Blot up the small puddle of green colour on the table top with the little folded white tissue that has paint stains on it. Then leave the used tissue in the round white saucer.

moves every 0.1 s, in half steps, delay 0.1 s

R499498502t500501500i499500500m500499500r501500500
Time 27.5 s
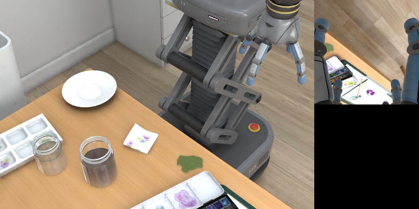C545 R554640417500600501570501429126t500427623i572500623m500572623r428500623e544558480

R487500501500506500500t500512500i488500500m500488500r512500500
R467506501500514500500
R444512500500520500500t500511499i489500499m500489499r511500499
R425518499500522500500t500507499i490500499m500490499r510500499
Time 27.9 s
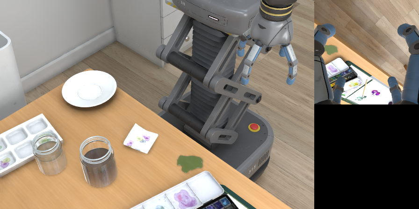C545 R549642416500600501566501424110t500438624i562500624m500562624r438500624e542558480

R414522499498522499500t500506500i489500500m500489500r511500500
R410524497497522501500t500505500i488500500m500488500r512500500
R408526498499522502500t500505500i488500500m500488500r512500500
R408528498500522500500t500507500i488500500m500488500r512500500
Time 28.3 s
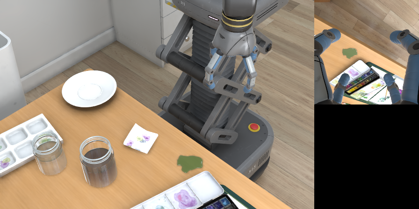C545 R531647415500600500552500415090t500445623i549500623m500549623r451500623e535560478

R410530497500522500500t500508500i488500500m500488500r512500500
R410532497499522502500t500509500i488500500m500488500r512500500
R412536498499522502500t500509500i488500500m500488500r512500500
R414540499499522502500t500510500i488500500m500488500r512500500
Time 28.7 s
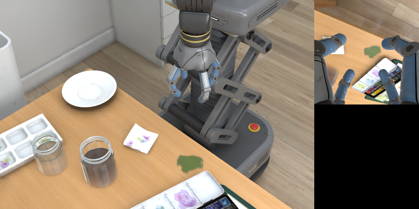C545 R511654414500600501537500407067t500455623i536500623m500536623r464500623e526565474

R416544498499522502500t500512500i495500500m500495500r505500500
R418546498499522502500t500512500i495500500m500495500r505500500
R425550499497522501500t500512500
R432552497498522499500t500505498i487500496m500487496r513500496
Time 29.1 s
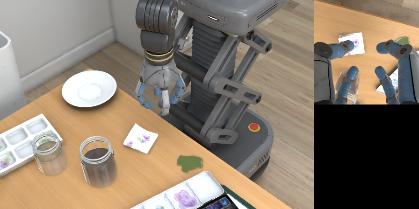C545 R493665413500600501521501402046t500469623i528500623m500528623r472500623e516573470

R446548499500522500500t500504500i499500500m500499500r501500500
R461540501499522502500t500507497i489500496m500489496r511500496
R478524502499516502500t500514495i484500492m500484492r516500492
Rt500500501i504500501m500504501r496500501
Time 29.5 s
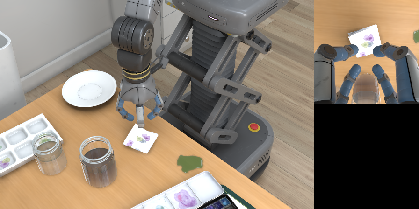C545 R482675413500600501505501400029t500477621i519500621m500519621r481500621e509584468

hold
hold
hold
hold
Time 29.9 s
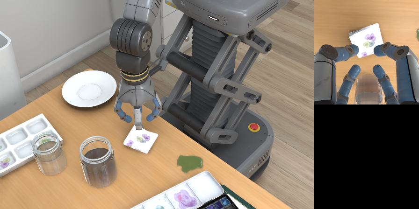C545 R482675413500600501504501400035t500475623i524500623m500524623r476500623e508585467

hold
R500496504
hold
hold
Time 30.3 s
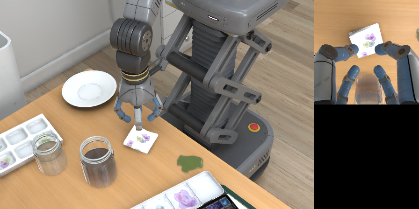C545 R482675413500600500504500400037t500475623i525500623m500525623r475500623e509585467

R501500503
R501516503
R500536500
R500550500
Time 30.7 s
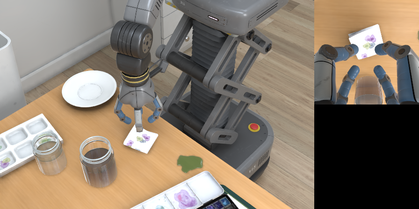C545 R482678413500600501504501400037t500475623i525500623m500525623r475500623e508586467

R500556500
R502550501
R502540501
R499526502
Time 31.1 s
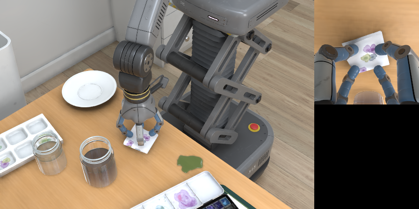C545 R482689413500600501504501400037t500475623i525500623m500525623r475500623e507594465

R500516504
hold
R501506503500502500500t500499500
Ri501500501
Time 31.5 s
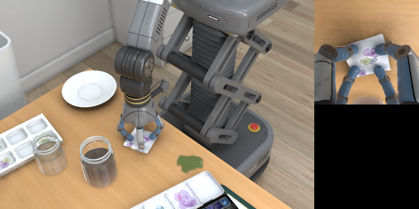C545 R482692413500600500504500400037t500475623i525500623m500525623r475500623e507597464

Rm500501501r499500501
Rt500504501i496500501m500497501r504500501
R500504504m500496501
R498500504t500505500i496500500m500495500r505500500
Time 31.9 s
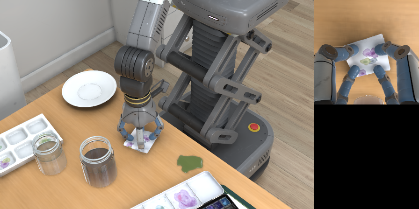C545 R482691412500600500504500400035t500476623i524500623m500525623r475500623e507597464

Rt500506500i494500500m500494500r506500500
Rt500506500i494500500m500494500r506500500
Rt500506500m500494500r506500500
Rt500506499i494500499m500494499r507500499
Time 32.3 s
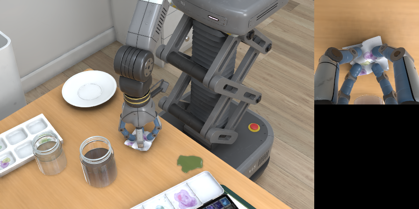C545 R482691412500600500503500400024t500482624i519500624m500520624r480500624e507597464

Rt500506499i494500499m500493499r507500499
Rt500506500i494500500m500494500r506500500
R503494503t500505500i495500500m500495500r506500500
R503484503t500505500i495500500m500494500r506500500
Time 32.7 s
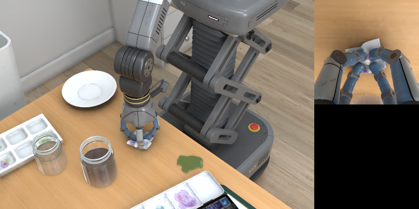C545 R482691412500600500503500400012t500488624i514500623m500514624r486500624e507597464

R504466502t500506499i494500499m500494499r507500499
R507450499t500506499i494500499m500494499r507500499
R519438491t500506499i494500499m500494499r507500499
R528434484t500504499i493500499m500494499r509500500
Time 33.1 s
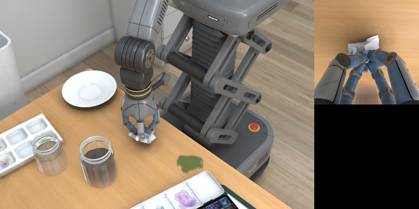C545 R484684412500600500503500400004t500492624i511500624m500509624r490500625e508592465

R534448480t500502499m500493500r506500500
R534468480i497500498m500491501r503500497
R520484489i497500498m500490500r503500496
Rt500509495i487500493m500486493r515500493
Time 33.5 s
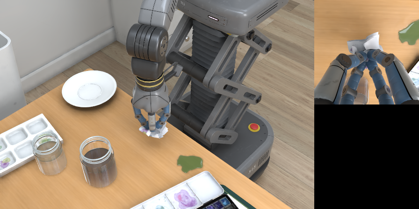C545 R491675407500600500503500400002t500491625i511500625m500507628r491500626e513587465

Rt500518489i474500483m500475479r530500483
Rt500526481i464500471m500465465r540500470
Rt500528479i462500467m500463462r541500464
Ri463500468m500464464
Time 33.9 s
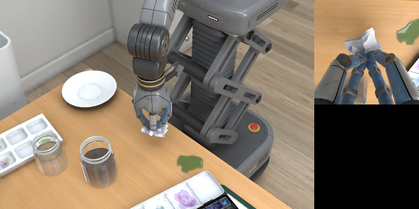C545 R491674407500600500503500400000t500492624i509500624m500506626r493500626e513587465

hold
hold
hold
hold
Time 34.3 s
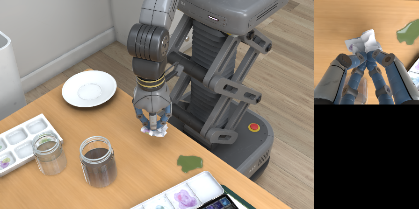C545 R491675407500600500503500400000t500492624i509500624m500505625r493500626e513587465

hold
hold
hold
hold
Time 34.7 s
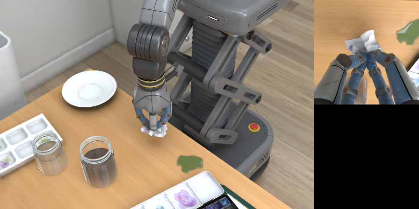C545 R491675407500600500503500400000t500492624i509500624m500505625r493500626e513587465

hold
hold
hold
hold
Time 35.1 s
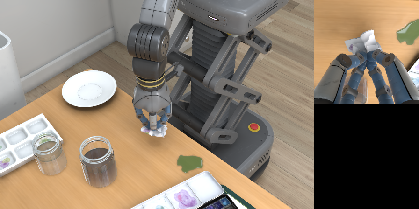C545 R491675407500600500503500400000t500492624i509500624m500505625r493500626e513587465

hold
hold
hold
hold
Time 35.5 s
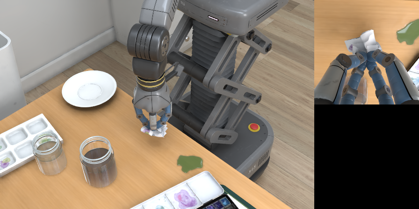C545 R491675407500600500503500400000t500492624i509500624m500505625r493500626e513587465

hold
hold
hold
hold
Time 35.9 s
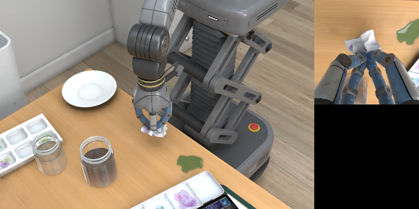C545 R491675407500600500503500400000t500492624i509500624m500505625r493500626e513587465

hold
hold
hold
hold
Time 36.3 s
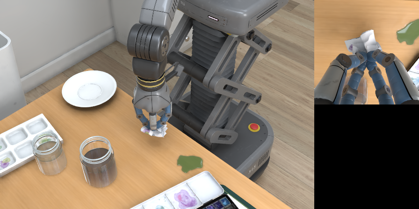C545 R491675407500600500503500400000t500492624i509500624m500505625r493500626e513587465

hold
hold
hold
hold
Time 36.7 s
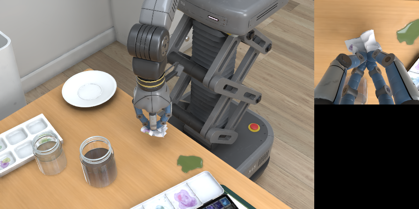C545 R491675407500600500503500400000t500492624i509500624m500505625r493500626e513587465

hold
hold
hold
hold
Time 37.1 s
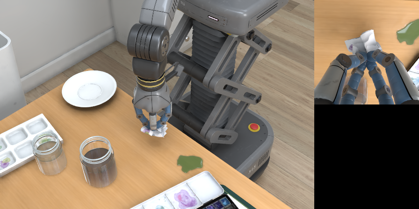C545 R491675407500600500503500400000t500492624i509500624m500505625r493500626e513587465

hold
hold
Rm500464465
hold
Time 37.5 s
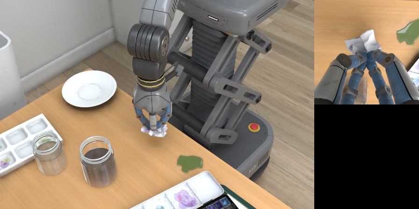C545 R491675407500600500503500400000t500492624i509500624m500505625r493500626e513587465

hold
hold
hold
hold
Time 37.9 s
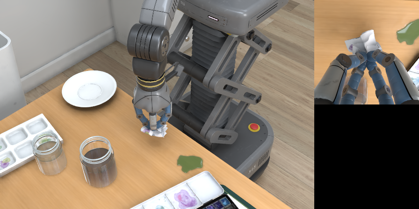C545 R491675407500600500503500400000t500492624i509500624m500505625r493500626e513587465

hold
hold
hold
hold
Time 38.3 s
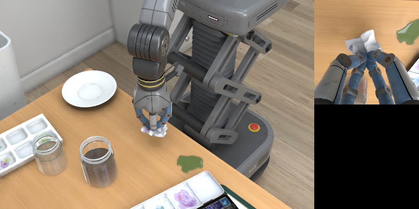C545 R491675407500600500503500400000t500492624i509500624m500505625r493500626e513587465

hold
hold
hold
hold
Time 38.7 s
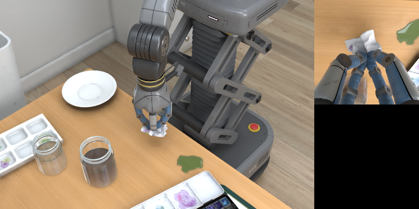C545 R491675407500600500503500400000t500492624i509500624m500505625r493500626e513587465

hold
hold
hold
hold
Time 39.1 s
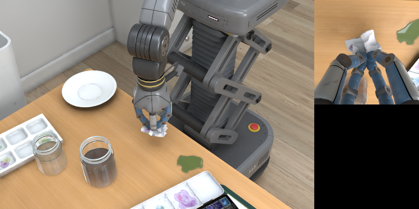C545 R491675407500600500503500400000t500492624i509500624m500505625r493500626e513587465

hold
hold
hold
hold
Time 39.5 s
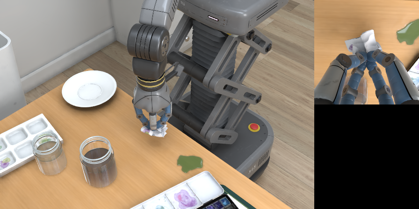C545 R491675407500600500503500400000t500492624i509500624m500505625r493500626e513587465

hold
hold
hold
hold
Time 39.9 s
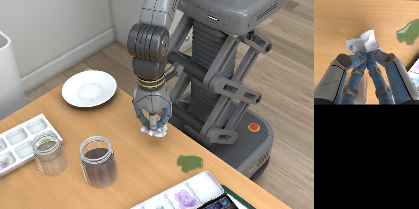C545 R491675407500600500503500400000t500492624i509500624m500505625r493500626e513587465

hold
hold
hold
hold
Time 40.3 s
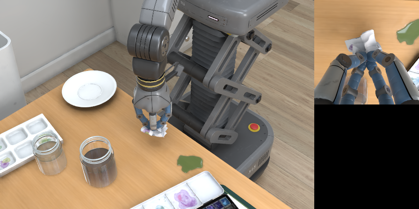C545 R491675407500600500503500400000t500492624i509500624m500505625r493500626e513587465

hold
hold
hold
hold
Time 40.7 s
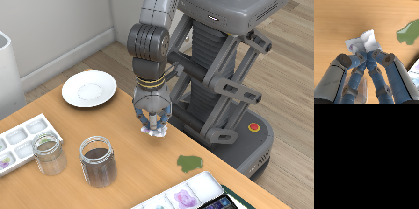C545 R491675407500600500503500400000t500492624i509500624m500505625r493500626e513587465

hold
hold
R522498490496500500500
R542498477490500502500
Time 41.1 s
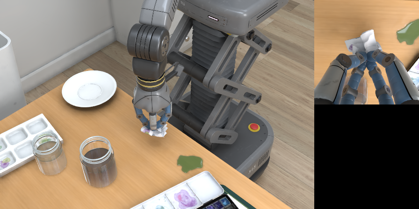C545 R491675407500600500503500400000t500492624i509500624m500505625r493500626e513587465

R560504465488500502500
R568516461488500502500
R564534462488500502500
R555548467488500502500
